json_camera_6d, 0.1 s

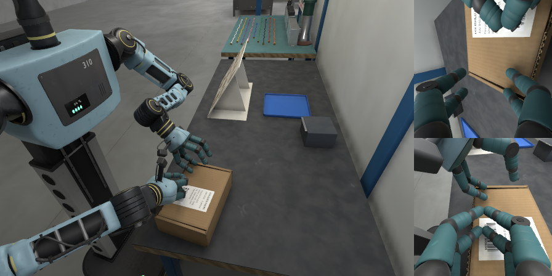R -87 132 695, 33 -5 94, 93 18 -32, 0, tips 19 -6 130, 19 8 130, -19 5 130, -19 -8 130. L -24 75 753, 69 69 22, -63 42 65, 60, tips 19 43 132, 19 -34 131, -19 -34 131, -19 43 132. Base. Camera 1435, -6 -79 -62
{"right": {"position": [-0.087, 0.132, 0.695], "rotation": [0.148, -0.983, -0.108, 0.931, 0.176, -0.319], "gripper": 0.000, "thumb": [0.019, -0.006, 0.130], "index": [0.019, 0.008, 0.130], "middle": [-0.019, 0.005, 0.130], "ring": [-0.019, -0.008, 0.130]}, "left": {"position": [-0.024, 0.075, 0.753], "rotation": [-0.357, 0.590, -0.724, -0.627, 0.424, 0.654], "gripper": 0.060, "thumb": [0.019, 0.043, 0.132], "index": [0.019, -0.034, 0.131], "middle": [-0.019, -0.034, 0.131], "ring": [-0.019, 0.043, 0.132]}, "base": [0.000, 0.000, 0.000]}

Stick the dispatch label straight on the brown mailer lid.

{"right": {"position": [-0.092, 0.130, 0.635], "rotation": [0.148, -0.983, -0.107, 0.932, 0.175, -0.318], "gripper": 0.018, "thumb": [0.019, -0.020, 0.131], "index": [0.019, 0.019, 0.131], "middle": [-0.019, 0.018, 0.131], "ring": [-0.019, -0.019, 0.131]}, "left": {"position": [0.023, 0.020, 0.760], "rotation": [-0.356, 0.591, -0.724, -0.669, 0.379, 0.639], "gripper": 0.059, "thumb": [0.019, 0.041, 0.131], "index": [0.019, -0.031, 0.131], "middle": [-0.019, -0.031, 0.131], "ring": [-0.019, 0.040, 0.132]}, "base": [0.000, 0.000, 0.000]}
